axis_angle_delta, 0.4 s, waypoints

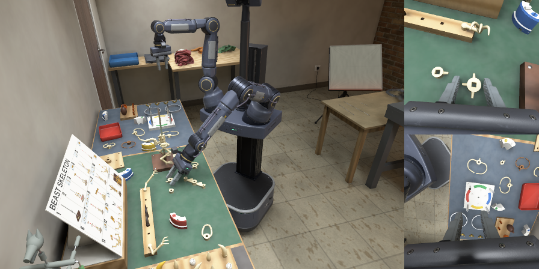R 281 -370 393, 0 0 -100, 89 -46 0, 34. L 697 20 17, 58 -33 -75, -49 -87 0, 45. Base. Camera 1381 760 849, -68 -53 -51, -59 80 -5

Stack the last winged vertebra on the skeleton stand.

right position: 0.0 0.0 0.0
left position: 0.1 0.0 0.0; rotation: 0.43 0.90 -0.01 0.1; gripper: 0.5
base: 0.0 0.0 0.0
